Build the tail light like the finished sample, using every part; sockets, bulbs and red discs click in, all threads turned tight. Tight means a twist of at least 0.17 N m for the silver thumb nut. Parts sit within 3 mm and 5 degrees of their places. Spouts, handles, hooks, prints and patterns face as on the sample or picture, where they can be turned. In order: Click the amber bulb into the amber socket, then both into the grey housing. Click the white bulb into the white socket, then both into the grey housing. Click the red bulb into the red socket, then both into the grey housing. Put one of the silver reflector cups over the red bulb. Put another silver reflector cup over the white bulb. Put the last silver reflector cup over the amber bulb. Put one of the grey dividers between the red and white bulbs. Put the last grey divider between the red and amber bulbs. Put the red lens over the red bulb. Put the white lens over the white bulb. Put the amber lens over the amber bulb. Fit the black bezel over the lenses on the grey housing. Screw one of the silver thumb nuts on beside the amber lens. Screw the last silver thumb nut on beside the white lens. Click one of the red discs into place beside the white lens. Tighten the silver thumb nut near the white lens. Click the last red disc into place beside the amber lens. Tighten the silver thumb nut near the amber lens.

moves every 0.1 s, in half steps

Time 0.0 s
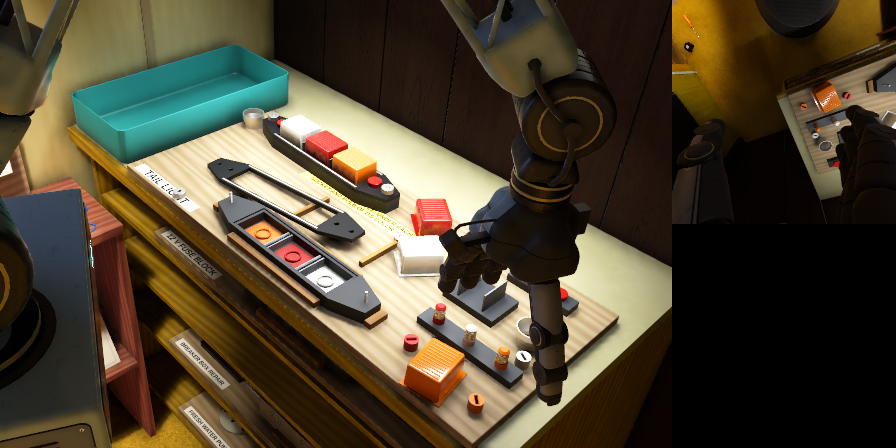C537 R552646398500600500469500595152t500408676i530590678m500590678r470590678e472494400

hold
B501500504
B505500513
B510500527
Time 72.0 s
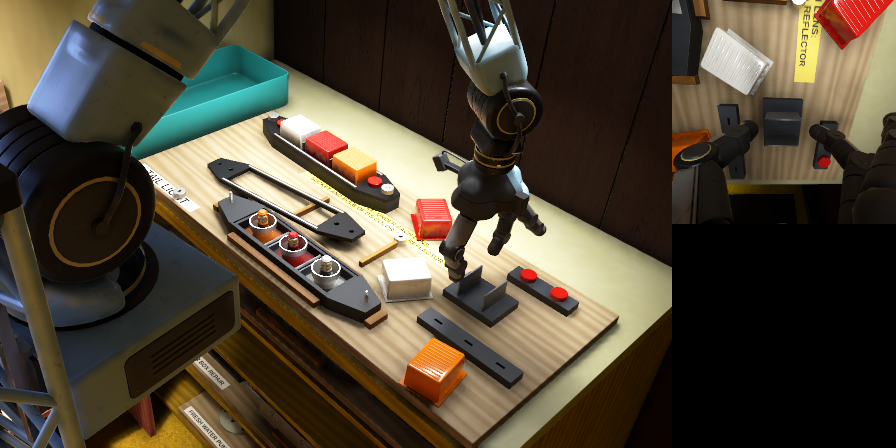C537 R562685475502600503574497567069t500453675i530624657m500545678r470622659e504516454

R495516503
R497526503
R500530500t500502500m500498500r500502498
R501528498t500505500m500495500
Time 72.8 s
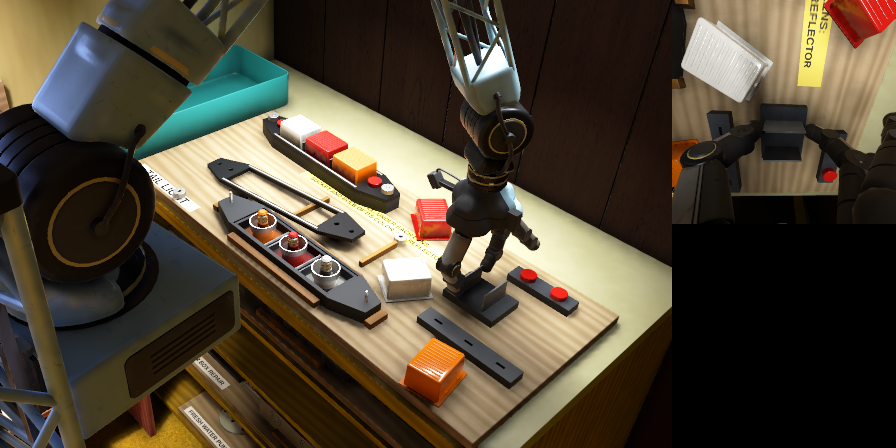C537 R561693476503600502574496568055t500460676i530624657m500538678r470622659e508521457

R500504500t500510498i500493506m500483496r500495504
Rt500511498i500492506m500483496r500492506
Rt500513498i500492506m500482496r500492506
Ri500492506r500492506
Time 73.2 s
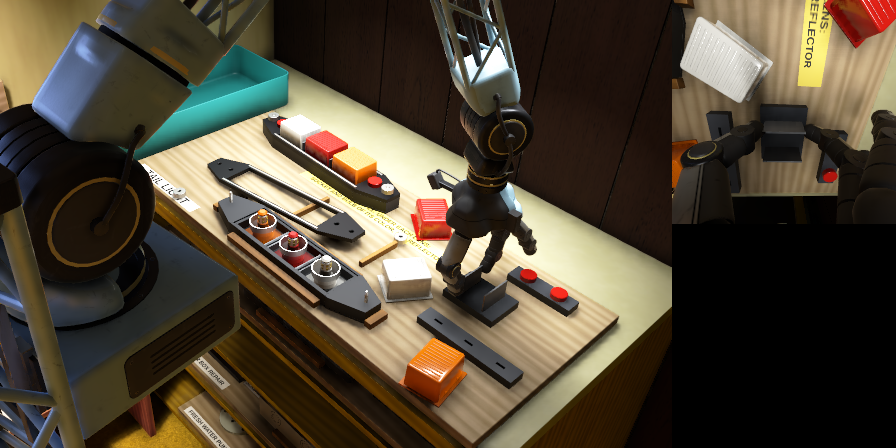C537 R561693476503600502574496568052t500461676i530614665m500537678r470614666e508521457

Ri500492505r500492505
R500498500i500492505r500492505
R500482500i500492505r500492505
R496464501i500492505r500492505
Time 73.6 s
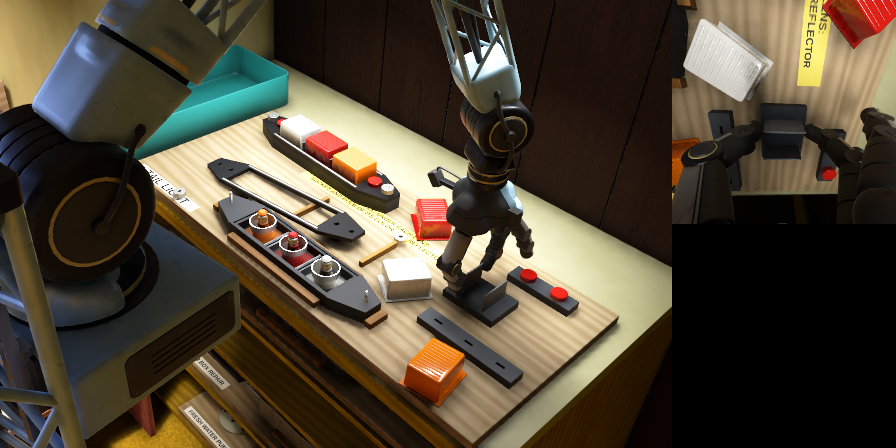C537 R561691476503600502574496568052t500461676i530605672m500537678r470604672e507520457

R471454505i500492504r500492504
R442454511
R411460516
R391464518501500503500i500496502r500497501
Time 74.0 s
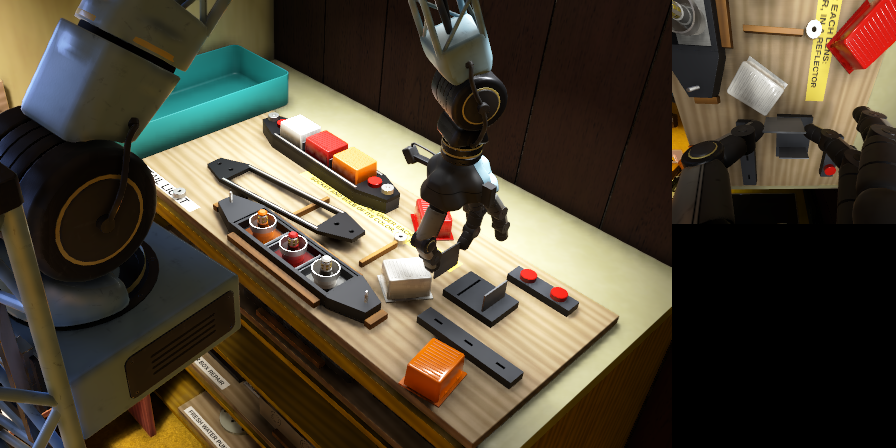C537 R551683478503600502573496568052t500461676i530598675m500537678r470597675e497512455

R380470520
R380474520
R378478522
R378482522501500503500
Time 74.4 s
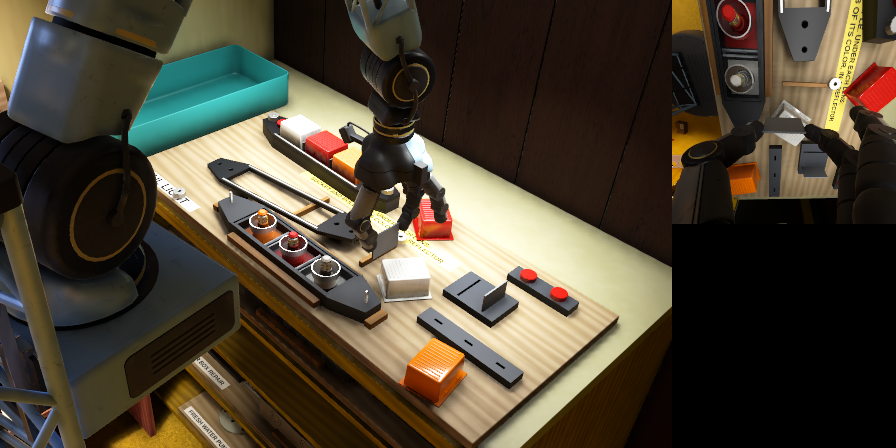C537 R522676482503600503574496568052t500461676i530594677m500537678r470595676e481503455

R380490520
R387498518501502503500
R405516516
R429530513
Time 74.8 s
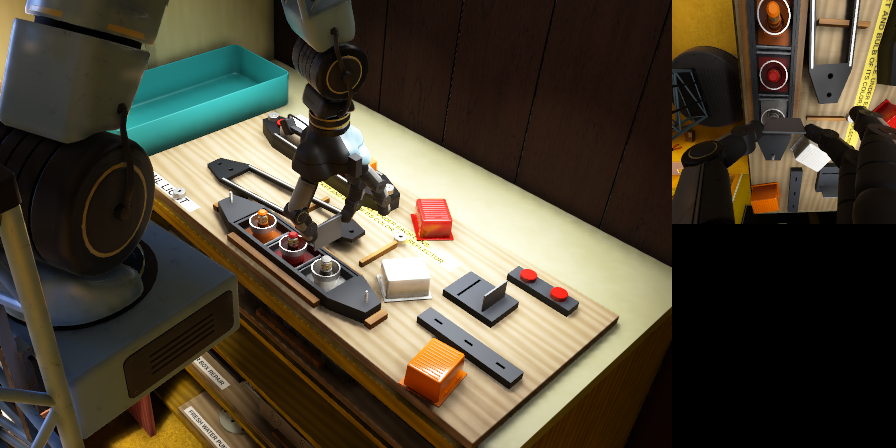C537 R500678485502600504574496567052t500461676i530594677m500537678r470595676e469499456

R455530509
R473520504
R485508500
hold
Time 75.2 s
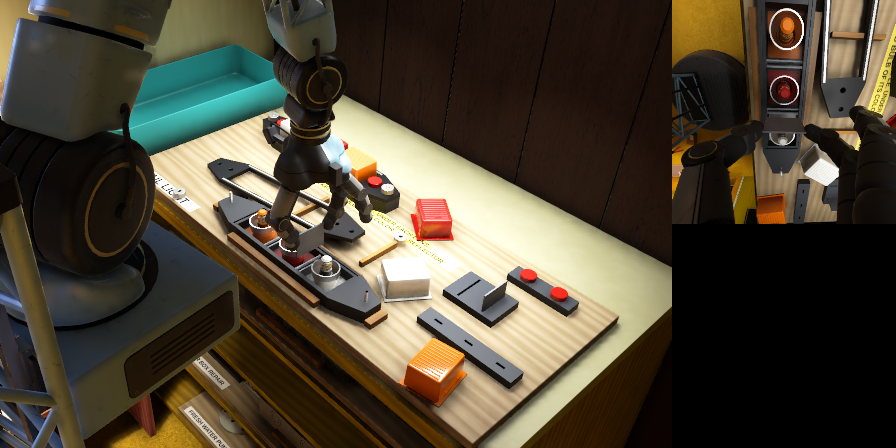C537 R495681486502600504574496567052t500461676i530594677m500537678r470595676e469501460

R502500501
hold
hold
hold
R498508499501498503500
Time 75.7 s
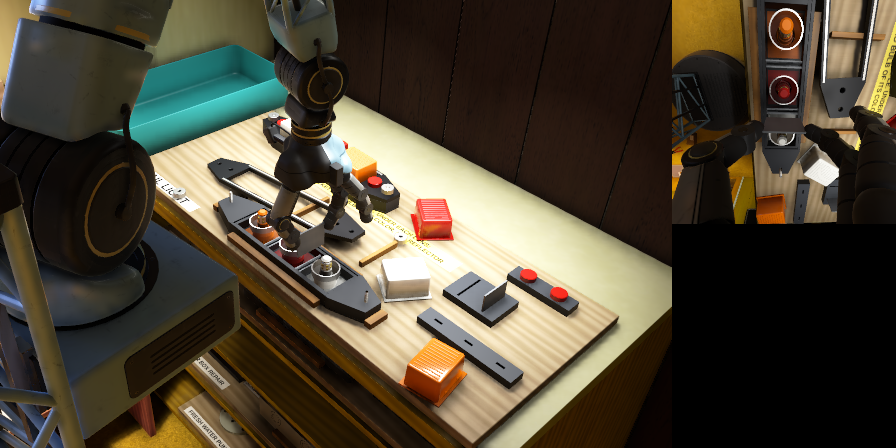C537 R495681486502600504574496567052t500461676i530594677m500537678r470595676e469501460

R497516501501498504500
R499526502
R499530502
R500530500
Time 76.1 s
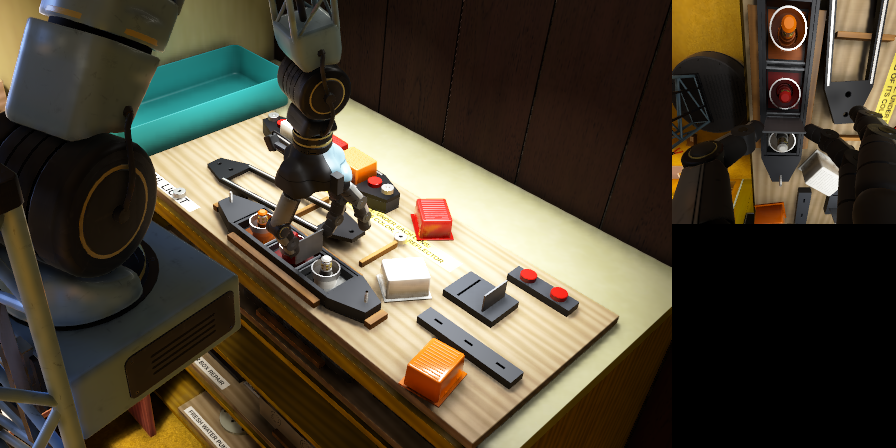C537 R495685487500600504574498568052t500461676i530594677m500537678r470595676e475505462

R501526498
R500522500
R500518500
R500510500
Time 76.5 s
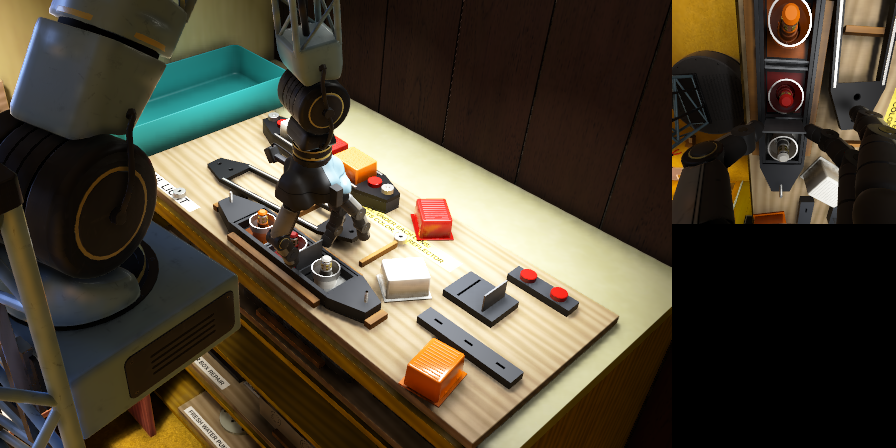C537 R495691487500600504574498567052t500461676i530594677m500537678r470595676e480509464

R500506500
hold
hold
hold
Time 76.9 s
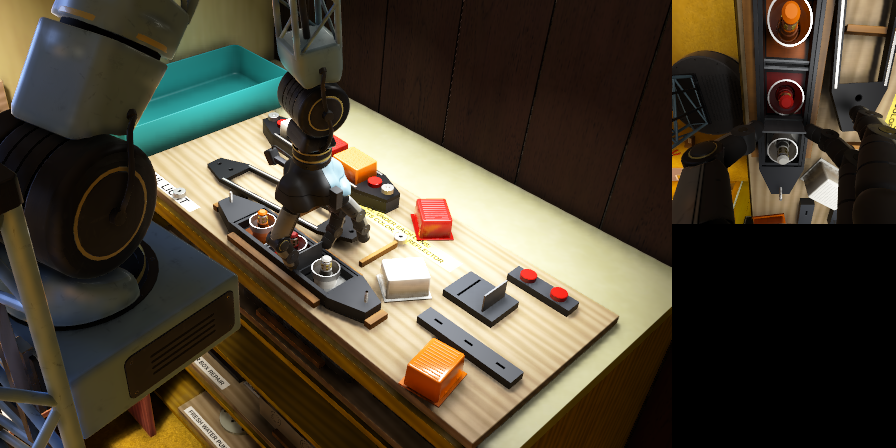C537 R495692487500600504574497567052t500461676i530594677m500537678r470595676e481509465

Rt500506499m500491499
R501502498t500499500m500499500
Rm500501500
R500502500t500499500
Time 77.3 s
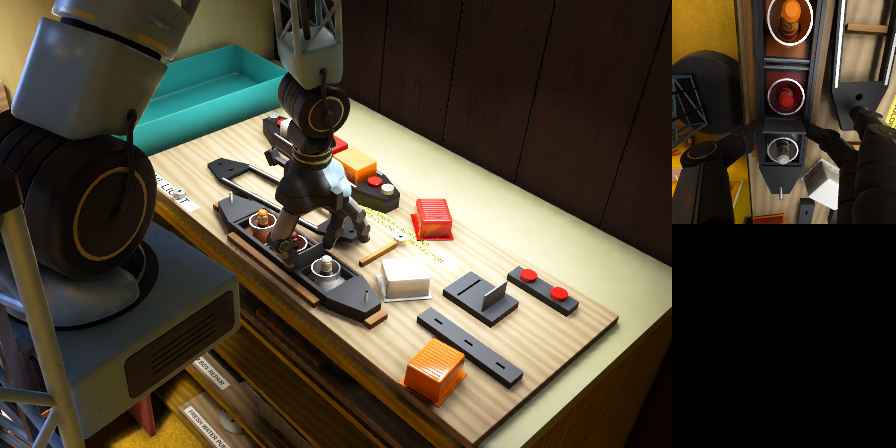C537 R495692487500600504574497567056t500460676i530594677m500539678r470595676e481509465

Rt500499500
Rt500499500m500501500
Rt500495500i500502499m500505500r500502499
Rt500494500i500516491m500506500r500515492
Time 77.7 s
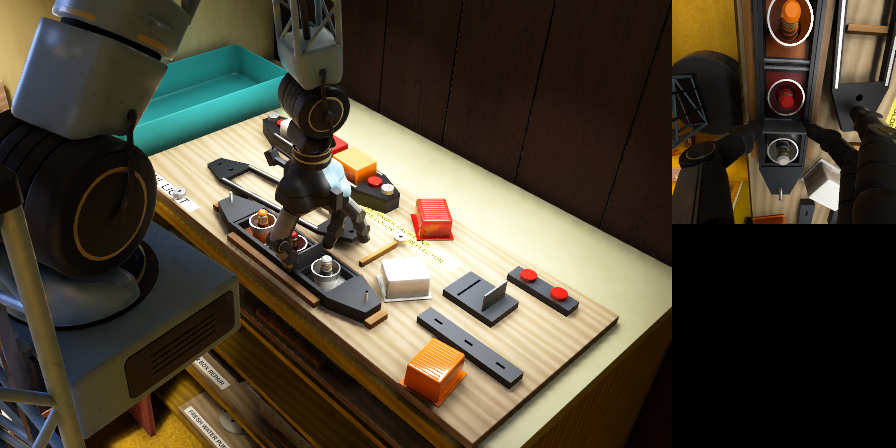C537 R495692487500600504574497567061t500457676i530595676m500542678r470596675e481509465

Rt500495500i500517491m500504500r500517491
Rt500498500i500516490m500501500r500516490
Ri500516489r500515489
Ri500513490r500513490
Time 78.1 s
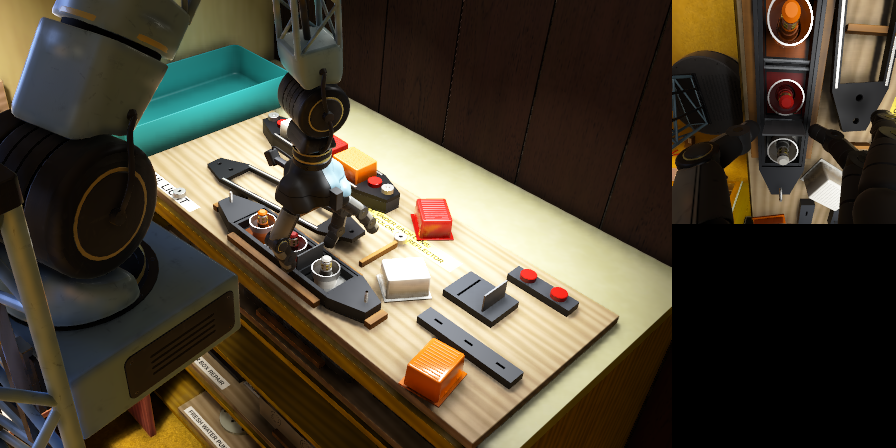C537 R495692487500600504574497567066t500454676i530619662m500544678r470618663e481509465

hold
Ri500503497
Ri500504496
R500498500r500501499
R500492500
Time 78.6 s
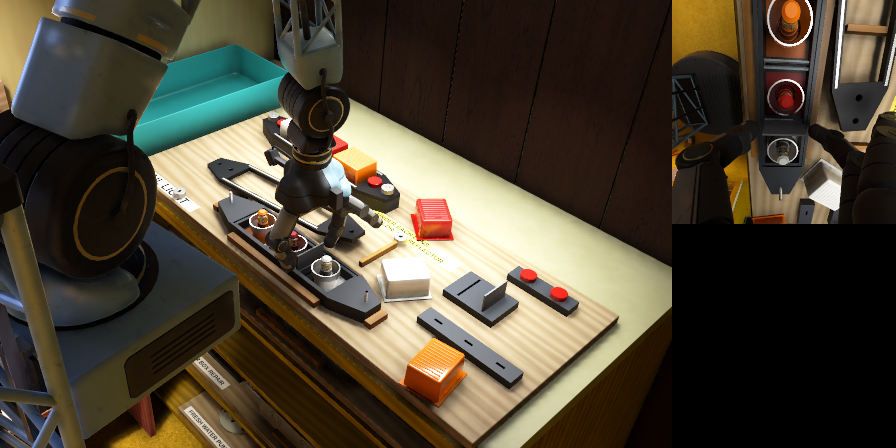C537 R495692487500600504574497567066t500454676i530621660m500544678r470624657e481509465

R500484500
R501476498
R500468500
R518462495t500498500m500502500
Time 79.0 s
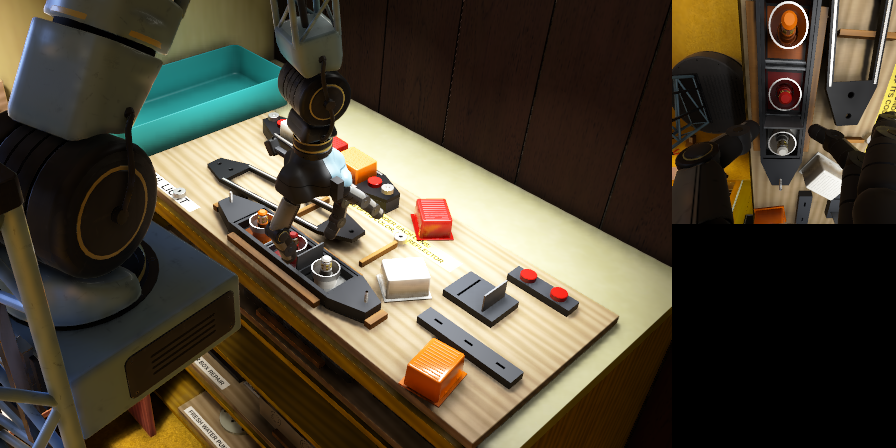C537 R495686487500600504574497567066t500454676i530621660m500544678r470624657e477506462

R549460486498500499500
R586464475e507484473
R613476467
R629488464499500497500
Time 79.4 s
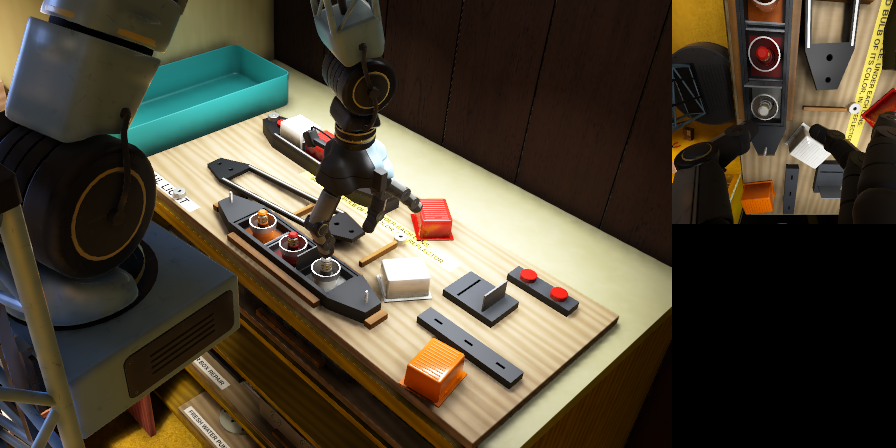C537 R514680481500600504574498567069t500453676i530621660m500545678r470624657e479502456

R634494463
R633498465
R632504462499500497500
R632510462
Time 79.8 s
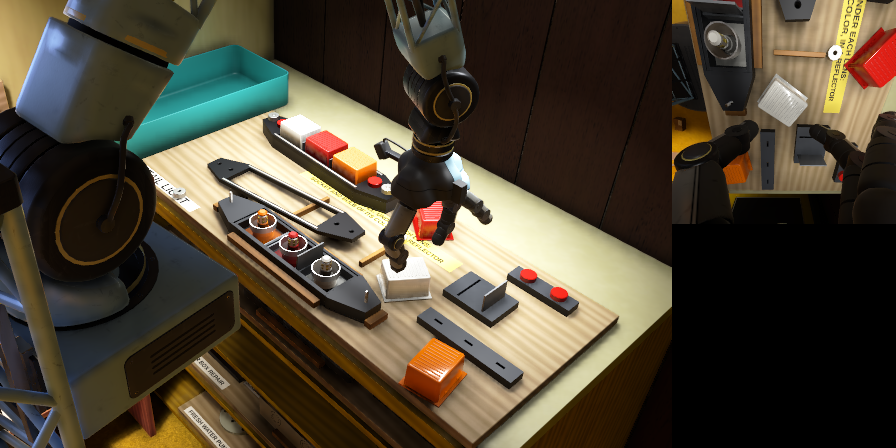C537 R542680474501600503574497568069t500453676i530621660m500546678r470624657e492506451

R629516464499502497500
R620518467
R602518470e552536494
R574512478e537528495
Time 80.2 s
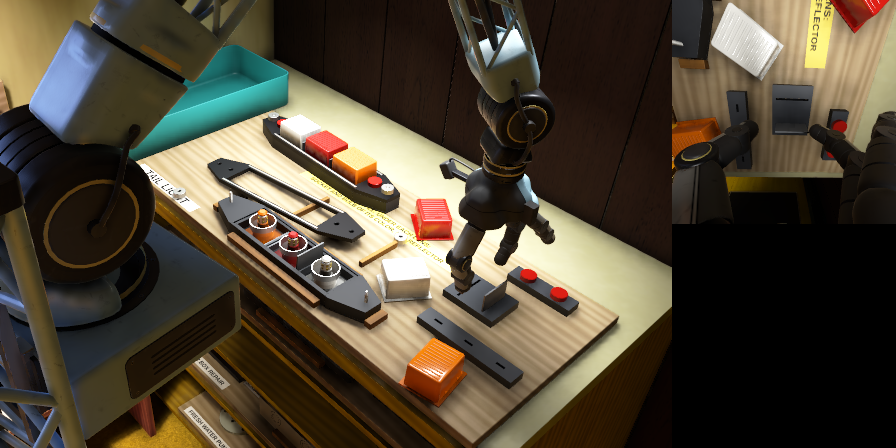C537 R565684467501600502574498567069t500453676i530621660m500546678r470624657e506514449

R549508486499500496500e524518497
R527504494e513508498
R511502497501500498500e504502499
hold
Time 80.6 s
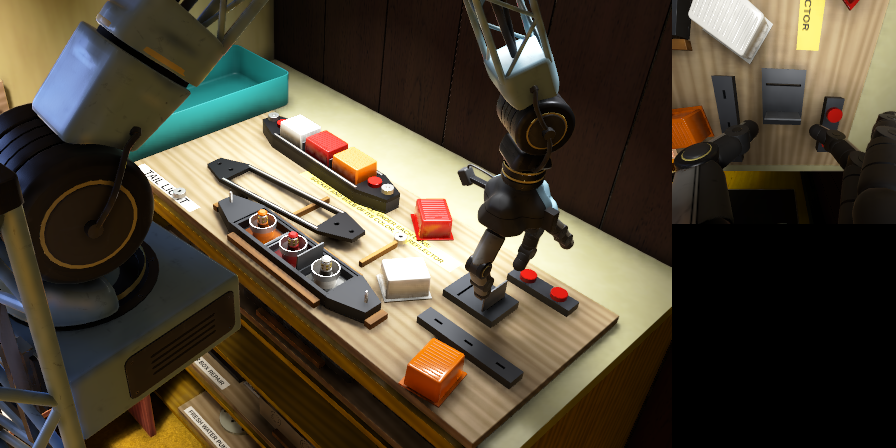C537 R570685466502600502574497567069t500453676i530621660m500546678r470624657e510517448

hold
hold
hold
R498500499
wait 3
R497508503
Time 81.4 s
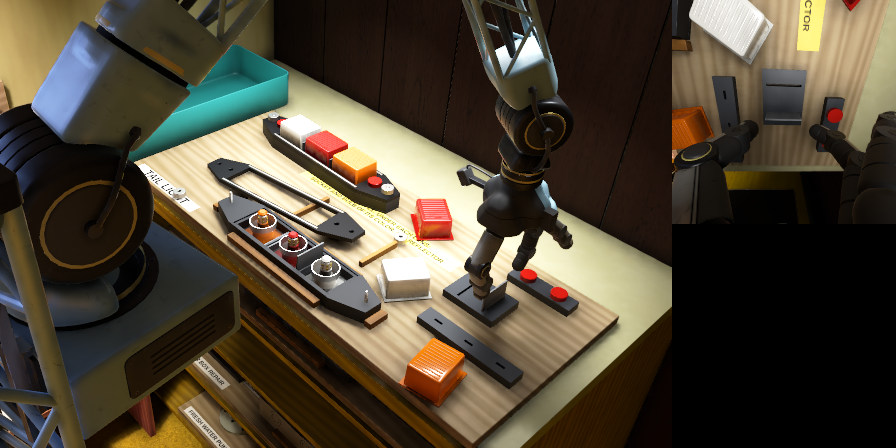C537 R570685466503600503574496567069t500453676i530621660m500546678r470624657e510517448

R496516505500498500500
R497526503
R500530500t500502500i500503497m500498500
R500528500t500505500m500495500
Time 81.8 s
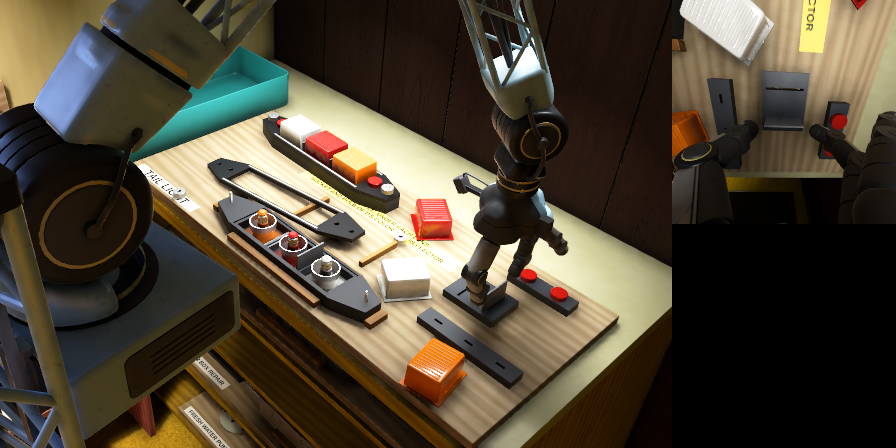C537 R570689467502600502573497568069t500453676i530621660m500545678r470624657e512520450

R500522500t500509500m500492500
R500514500t500510500i500504496m500490500
R500508500t500503500i500504496m500495500r500499501
R500504500t500506499i500501499m500490498r500494505
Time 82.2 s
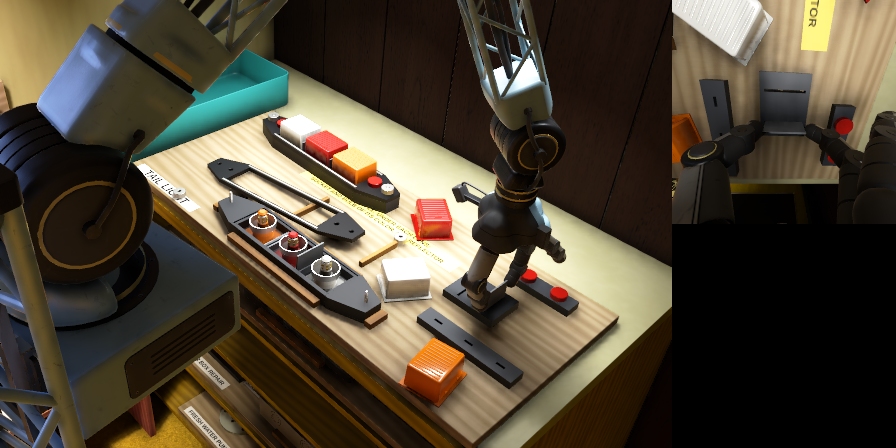C537 R570693467502600502573497568055t500460676i530620661m500538678r470624657e514522450

R500504500t500510498i500497502m500483496r500493506
Rt500511498i500494505m500482496r500492506
Rt500512497i500494505m500482496r500492506
Ri500496503r500492506
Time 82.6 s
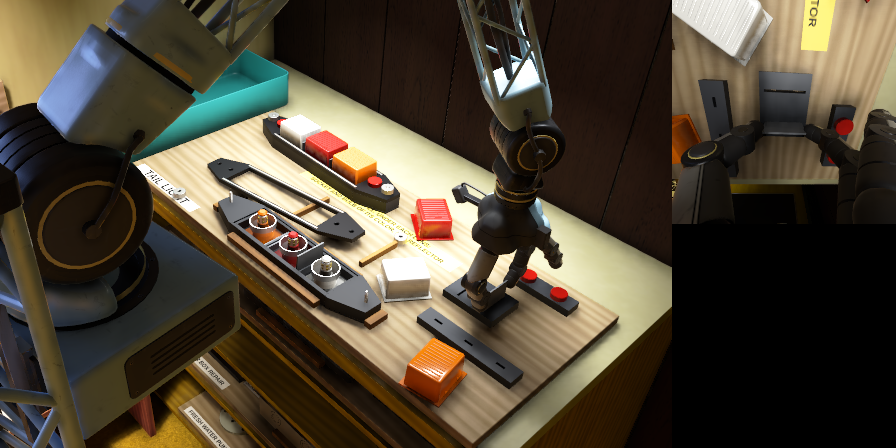C537 R570693467502600503573496568053t500461676i530613667m500537678r470617663e515522450

Ri500496502m500482496r500492505
R500498500t500512498i500497502r500492505
R500482500i500498501r500492505
R496466501i500495503r500492505
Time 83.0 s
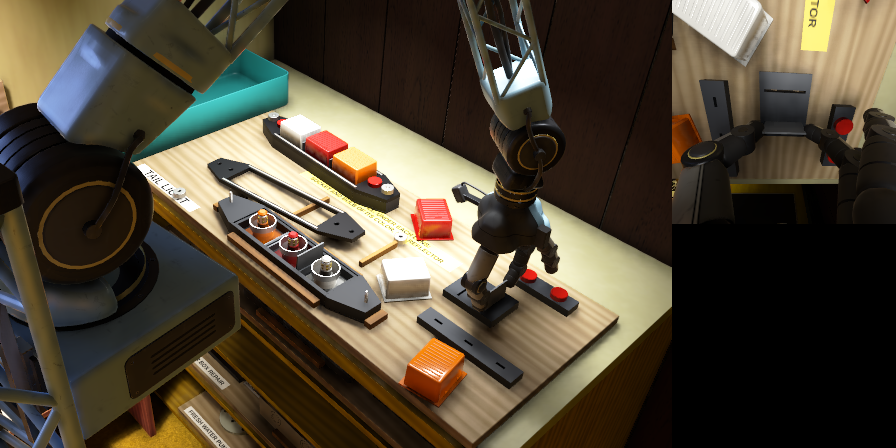C537 R569692467502600503573497568052t500461676i530609670m500537678r470606671e514521450

R471456512i500496503r500492505
R440460523i500495503r500493503
R410466538i500498501r500496502
R394472544i500501499r500497501
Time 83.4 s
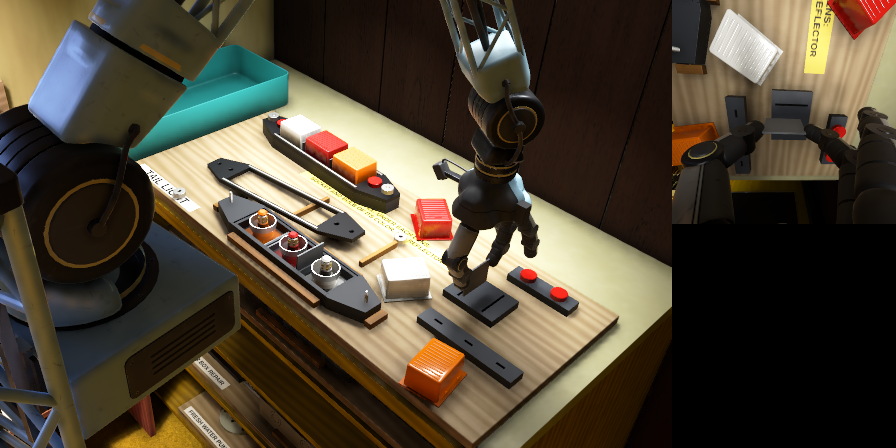C537 R561685470503600503574496568052t500461676i530603673m500537678r470597675e504513451

R384476547i500500499r500498501
R382478546i500498501
R384480549i500496502
R382482548501500503500i500495502r500499500
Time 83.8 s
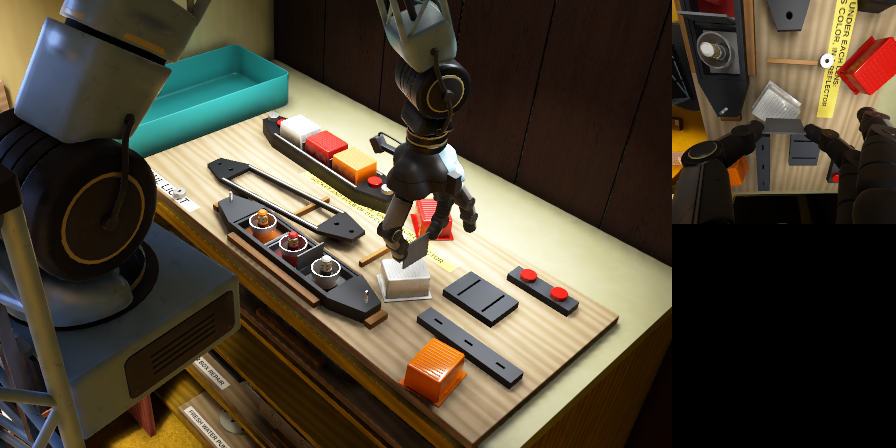C537 R535679481503600503573496568052t500461676i530602673m500537678r470595676e487506455

R382486548
R382488548i500496501
R382490548i500496502e414484525
R382490548
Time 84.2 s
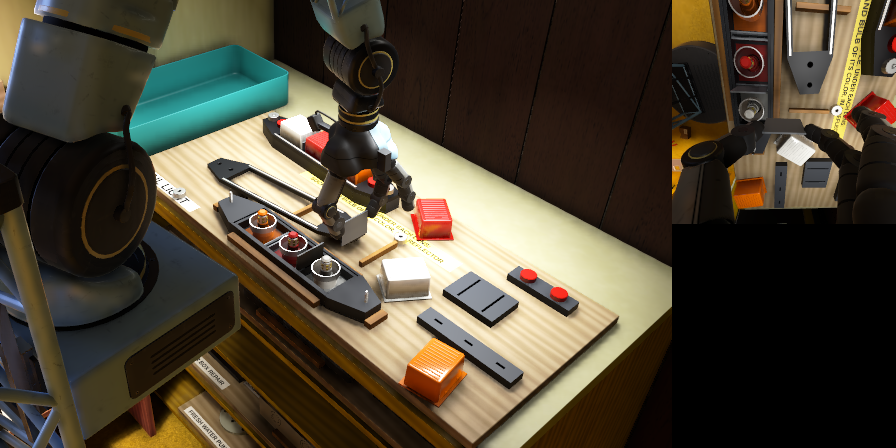C537 R510676490503600503574496568052t500461676i530596675m500537678r470594676e470501459

R384494547501502503500
R391500545
R410516538
R430532530
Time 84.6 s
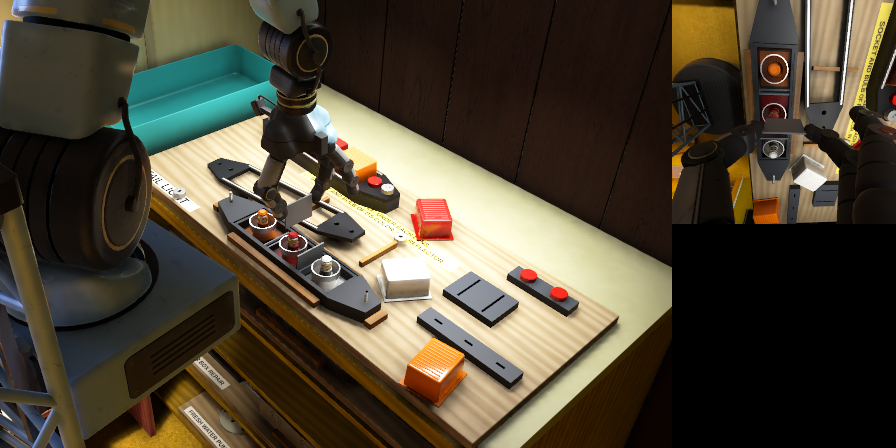C537 R488677500502600504574496567052t500461676i530594677m500537678r470594676e456501464

R455532517
R474520510
R486508504
hold
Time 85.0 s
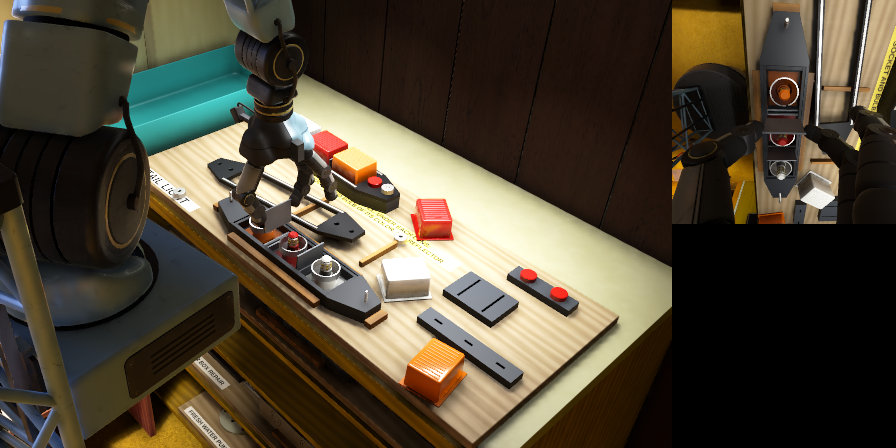C537 R480681502502600503574496567052t500461676i530594677m500537678r470594676e454504469

hold
hold
hold
hold
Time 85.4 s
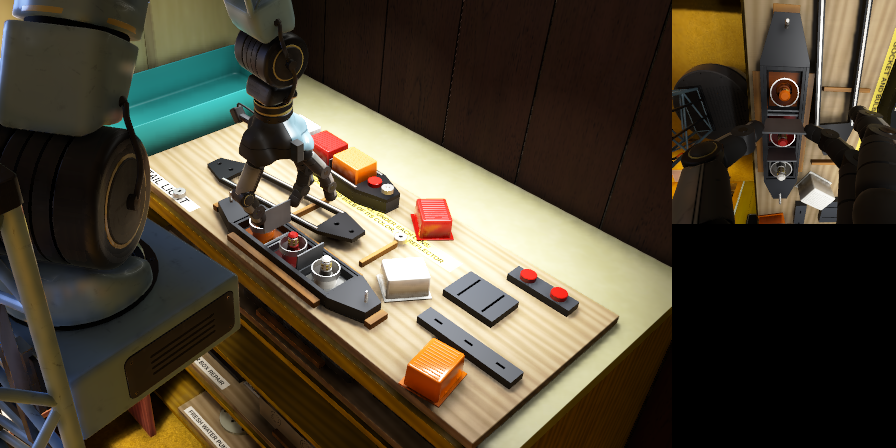C537 R480682502502600504574496567052t500461676i530594677m500537678r470594676e454504468

R503506499502498501500
R503516499503498503500
R503526499501498503500
R500530500
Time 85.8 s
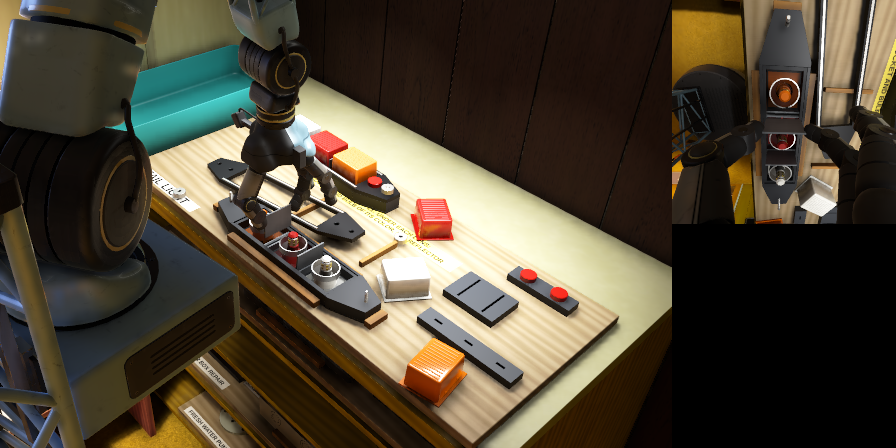C537 R481685502500600505573497568052t500461676i530594677m500537678r470594676e459505469

R498528499
R500526500
R502520501
R500516500
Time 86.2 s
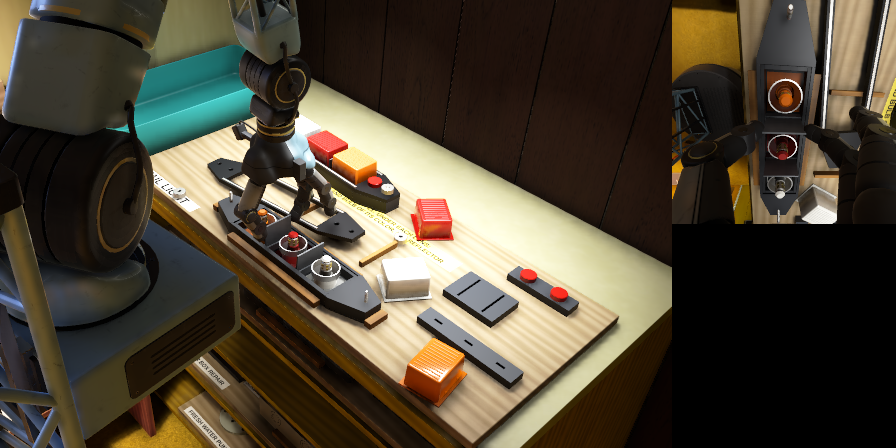C537 R481690502500600504573497568052t500461676i530594677m500537678r470594676e462509473

R498510499
R500506500
hold
hold
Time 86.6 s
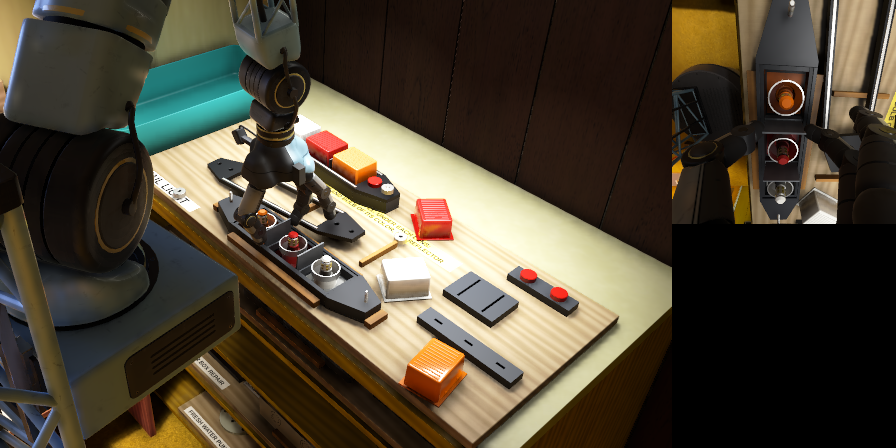C537 R481692502500600504573497568052t500461676i530594677m500537678r470594676e464511474

hold
R501500498t500506499m500491499
R501502498t500501500m500499500
Rt500499500m500501500
Rt500499500
Rt500499500
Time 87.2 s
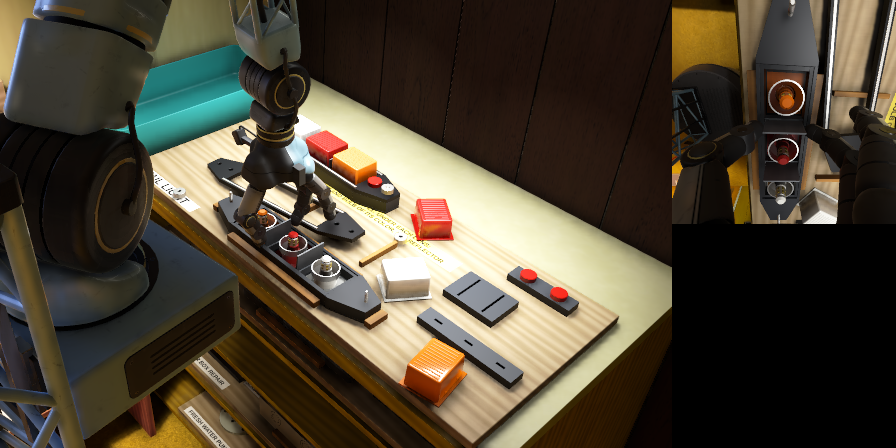C537 R481692502500600505573497568056t500460676i530594677m500539678r470594676e464511474

Rt500499500m500501500
Rt500494500i500502499m500504500r500502499
R500496500t500493500i500516491m500505500r500515492
R500488500t500495500i500523487r500520489
R500480500t500498500i500522486m500501500r500520488
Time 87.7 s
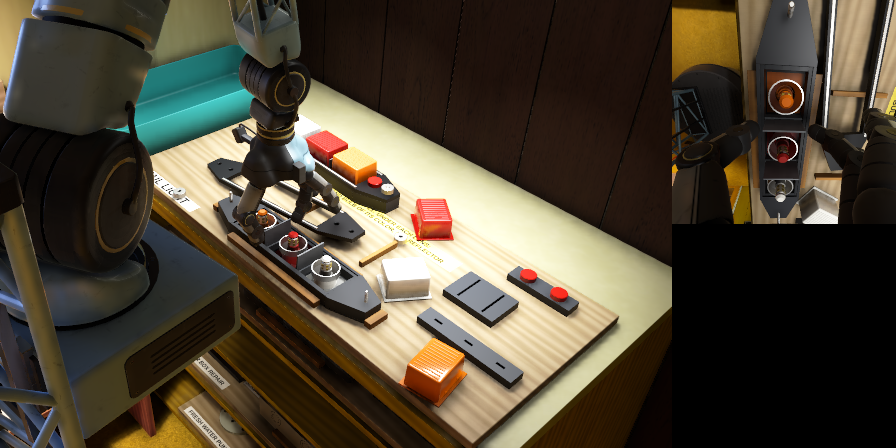C537 R481690502500600505573497568066t500454676i530613667m500544678r470610668e464510473

R500472500i500514489r500516489
R504466501t500498500i500506495m500502500r500511492
R531462508500508500500i500507494
R562462516500516500500r500503497
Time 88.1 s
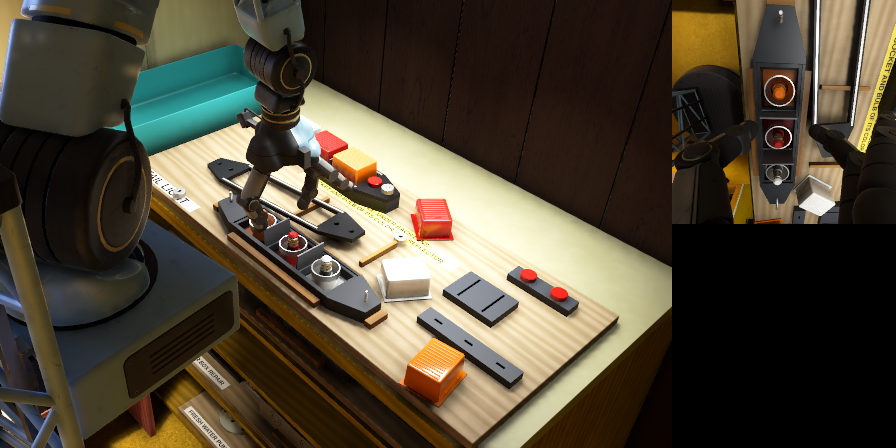C537 R485683503501600505576496565069t500453676i530622660m500545678r470622659e460506469

R597474525498526499500
R617486529498532499500i500502498r500503497e514520521
R624496531498536499500r500504496
R626502532499538497500
